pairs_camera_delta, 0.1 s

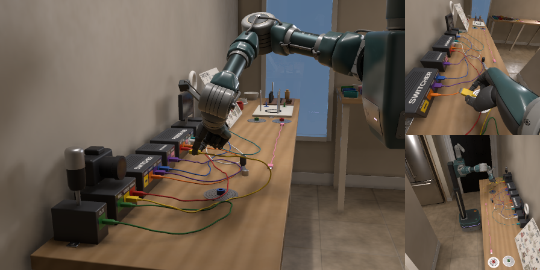R -11 41 1204, -43 78 45, 50 -21 84, 5, tips 17 33 124, 16 60 125, 6 45 62, -10 43 55, -22 42 51. Base. Camera 454, -2 -97 -23

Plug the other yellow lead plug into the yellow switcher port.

position x=-45 y=+22 z=+4 rotation rx=-0.3 ry=-9.2 rz=-2.2 grip=-5 thumb thumb_x=+2 thumb_y=+24 thumb_z=-10 index index_x=+4 index_y=-23 index_z=-10 middle middle_x=+0 middle_y=+0 middle_z=+0 ring ring_x=+0 ring_y=+0 ring_z=+0 little little_x=+1 little_y=+0 little_z=+1
